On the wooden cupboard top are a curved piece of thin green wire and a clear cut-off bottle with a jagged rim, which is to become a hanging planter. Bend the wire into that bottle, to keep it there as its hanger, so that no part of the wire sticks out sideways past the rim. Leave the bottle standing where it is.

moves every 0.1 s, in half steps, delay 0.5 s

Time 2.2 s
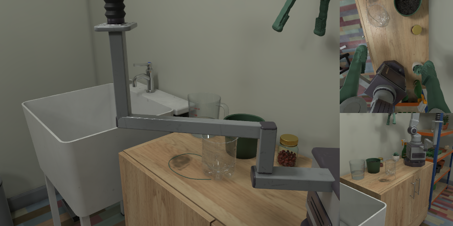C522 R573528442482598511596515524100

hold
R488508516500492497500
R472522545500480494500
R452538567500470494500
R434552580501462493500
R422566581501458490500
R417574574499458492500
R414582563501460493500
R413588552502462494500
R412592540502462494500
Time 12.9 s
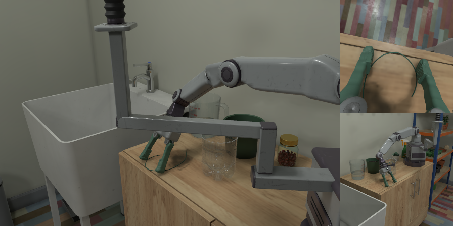C522 R480628464455584469444500583055

hold
hold
hold
R500504497500498500505
R500502497
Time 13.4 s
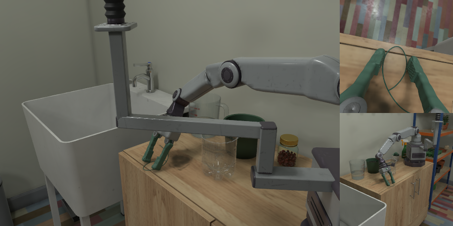C522 R480628465455584469444500583043

R500502497500500500506
hold
R501502498500500500533
hold
hold
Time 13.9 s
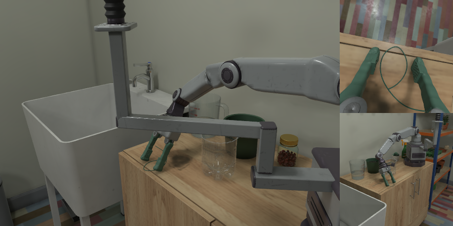C522 R480628465455584469444500583065

hold
hold
hold
R503486503500502500500
R506476505500504500460
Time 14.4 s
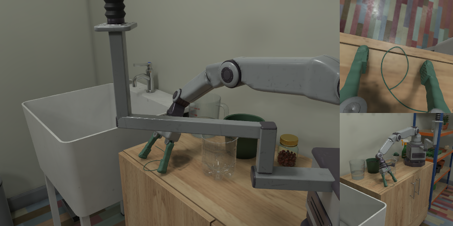C522 R480629464455584469444500583100

R508482507500504500460
R508496507499504502460
R507502504499502502460
R504502501500502500461
hold
R500500500500500500478
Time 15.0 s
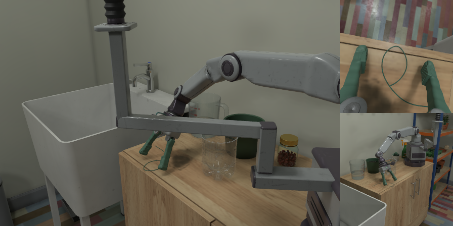C522 R482625465454584471446500584079

hold
hold
hold
hold
R500508500
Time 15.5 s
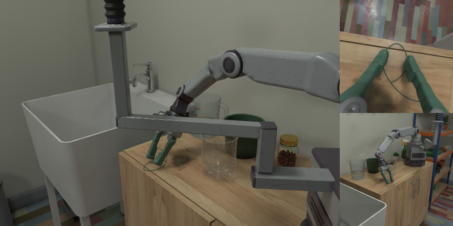C522 R482626466454584471447500585020

R500514500
R500516500
R499512502500500500511
hold
hold
hold
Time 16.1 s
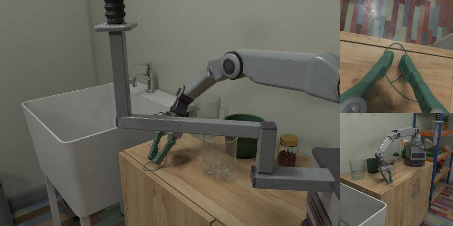C522 R482627466454584471447500585013

R501502498500500500508
hold
R503502497500500500508
hold
R501504498500498500509
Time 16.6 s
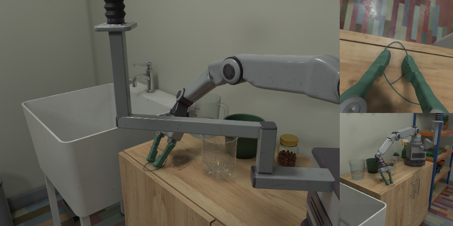C522 R482628466453584471447500585023

hold
R501502496
hold
hold
R500502500
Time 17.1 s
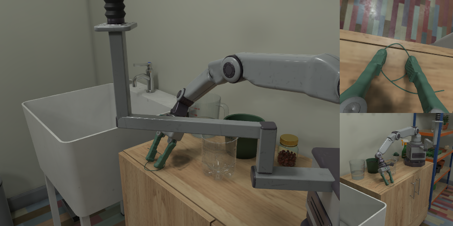C522 R482628466453583471447499585044

hold
hold
R500502500500500500490
hold
hold
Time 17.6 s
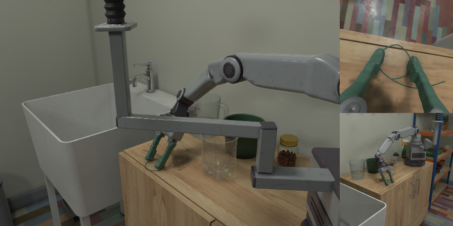C522 R482628466453584471446500584044

R499502502501502498495
hold
hold
hold
hold
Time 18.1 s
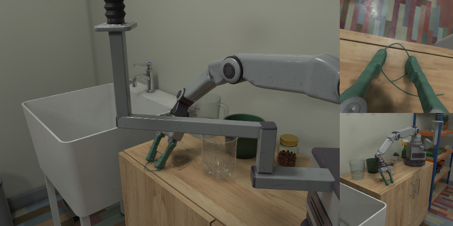C522 R483628466454583470446500584035

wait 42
R497500500502502501497
R497490497500514500500
R495480493501526498494
R495480490503536497500
R495488488501542496490
R496494486501546496500
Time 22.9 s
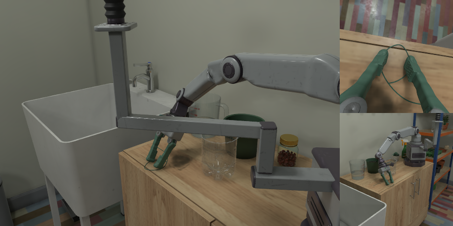C522 R482628466453584472449500586032

R496498486501546496492
R496500486500544494500
R495500488500544494500
R495502488498544496500
R499506489498538496500
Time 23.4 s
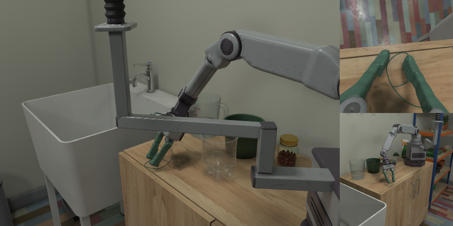C522 R481625463450586492484500599019

R499516492500524497500
R498524496501512498500
R497520495500504500500
R492510488
R486502480
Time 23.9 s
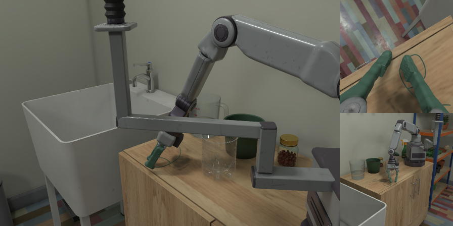C522 R481625460454588509520500598018

R481504473
R481504470
R481506470
R483506474
R484506476
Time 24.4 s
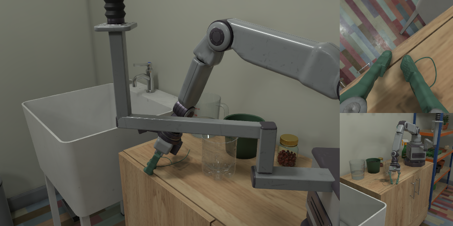C522 R480629457455588512525500597019

R484508476
R487506481
R489502485
R492500488
R495500490
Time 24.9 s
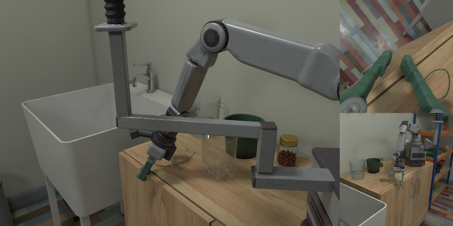C522 R475630450455589512525500597019

R495498493
hold
R498500499
hold
hold
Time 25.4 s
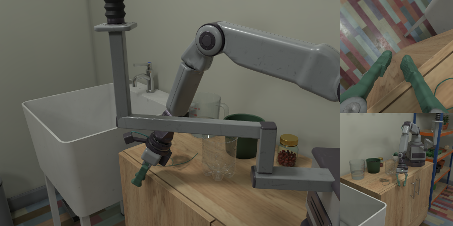C522 R473631446455589511525500597018

hold
hold
hold
hold
hold
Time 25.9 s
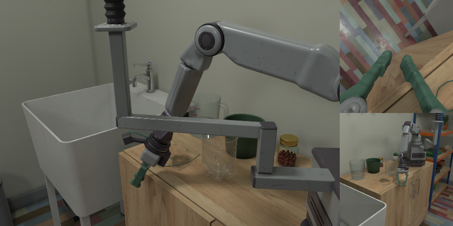C522 R472631445455589511525500597018

hold
hold
hold
hold
hold
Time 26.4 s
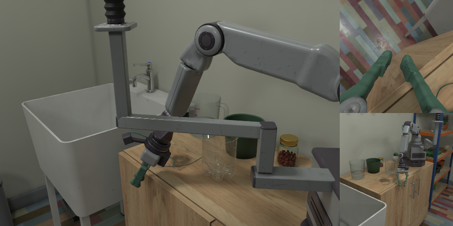C522 R472631445455589511525500597018

hold
hold
hold
hold
hold
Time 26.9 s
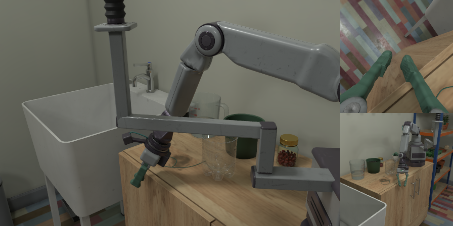C522 R472631445455589511525500597018

hold
hold
hold
hold
hold
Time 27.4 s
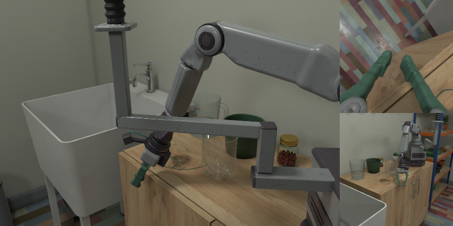C522 R472631445455589511525500597018

hold
hold
hold
hold
hold
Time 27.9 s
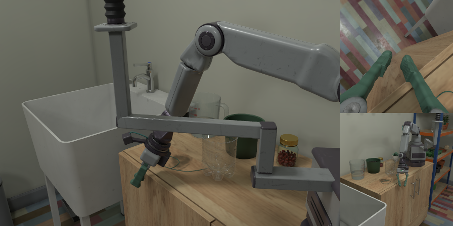C522 R472631445455589511525500597018

hold
hold
R511480512500502500504
R525460527
R537462540500506500500
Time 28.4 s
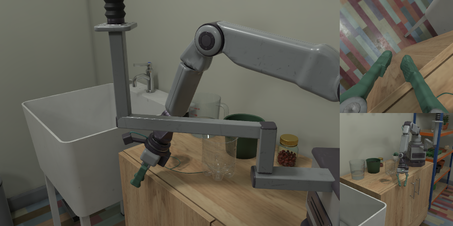C522 R472631445455589511525500597018

R546478551500510500500
R549490556500510500500
R549498556500510500500
R545502552500510500500
R537504543500508500500
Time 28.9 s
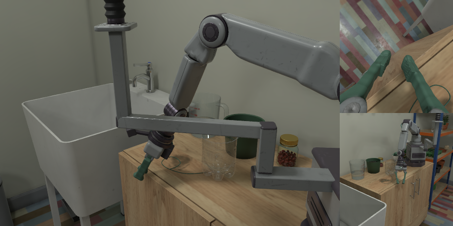C522 R478624452455588513528500596022

R522504524
R509502508
R502500501
hold
R498500499500500500512
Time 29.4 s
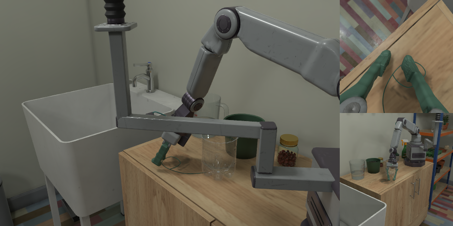C522 R489624464456588516535500594022

R502500501498496496500
R507502504497492492500
R510504506498492490500
R510504506496492489500
R511504509498488487500
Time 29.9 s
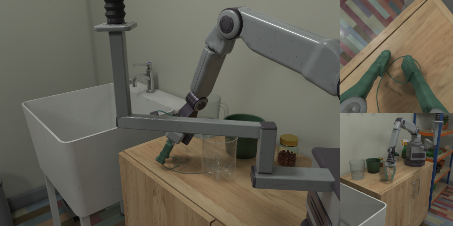C522 R490624465456588517536500593023

R515504510497484485500
R518506510496480483500
R518510510497472482500
R513514509499470483500
R507518504498480490500
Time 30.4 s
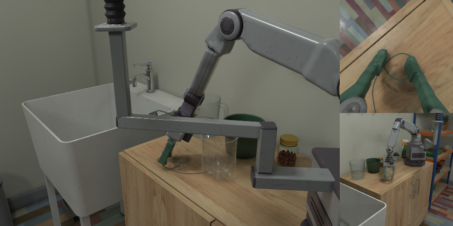C522 R492624467463592511527500596034

R503518500500494497507
R500512500
R497506500500500500517
hold
R498504496500500500500
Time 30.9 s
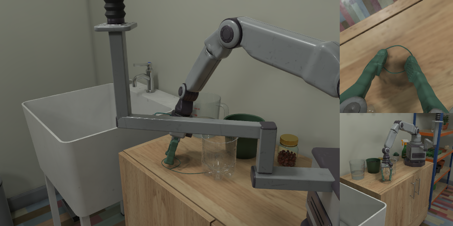C522 R495628469474597501506500600034

hold
R497504497
R491504495
R484504494
R475504492500496500500
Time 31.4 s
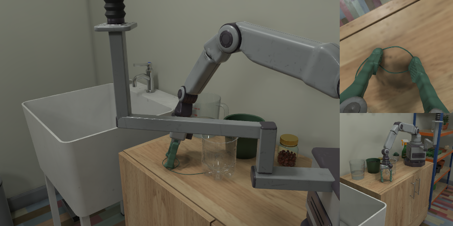C522 R495629470474597502506500600050

R469504489502490501500
R469504487502474501500
R469504484499458502500
R478504483500438500500
R487504481501424498500
R497504485503418497500
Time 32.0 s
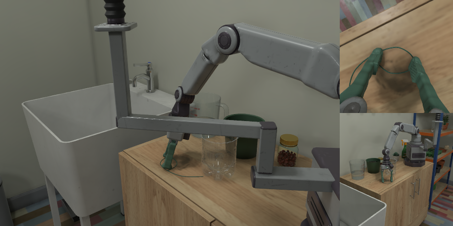C522 R492629468475597501503500600051

R502504491503418497500
R505504497503426497500
R508504499503438497500
R506504500503452497500
R506504500501464498500
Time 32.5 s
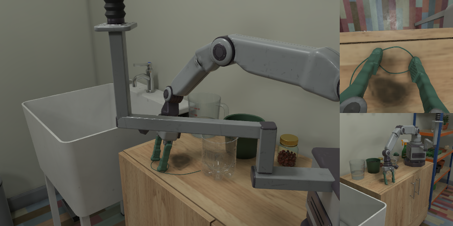C522 R486629464480597487446500584051

R504502498500480500500
hold
hold
R500504500500500500491
hold
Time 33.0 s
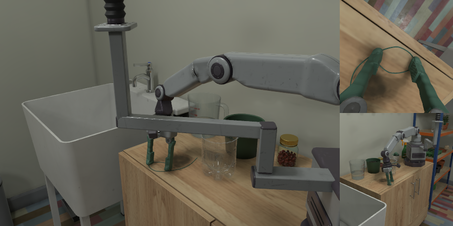C522 R487629463490598482412500548051

R500504500501502498490
R501504498500514500481
R501504498499532502478
R500504500499562502500
R497504500497588503500
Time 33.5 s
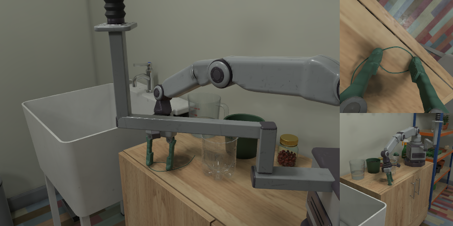C522 R487629463491598481410500543045

R497504497496602505500
R497504497496608505503
R497504497499604504500
R497504500499598504508
R497504503499588504500
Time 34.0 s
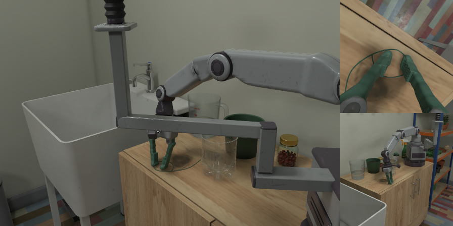C522 R487629463485598485429500570017

R496504502502574504500
R502506501502566501509
R502506501502544501500
hold
R496506499500504500500
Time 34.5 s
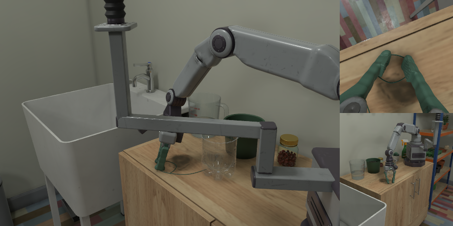C522 R487629464475597506522500597027

R496506499500500500511
R496506499502496501500
R497506503502492501511
R496506502500478500500
R496506499500464500500
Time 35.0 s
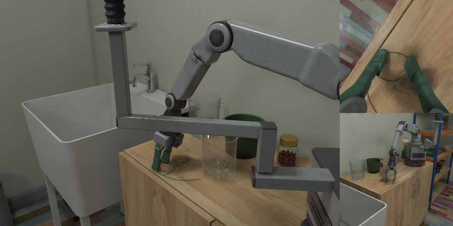C522 R488629465477596514552500585034

R496506499502454504500
R496506499502450510500
R497506500501450511500
R494506500501444514500
R493506502501434517500
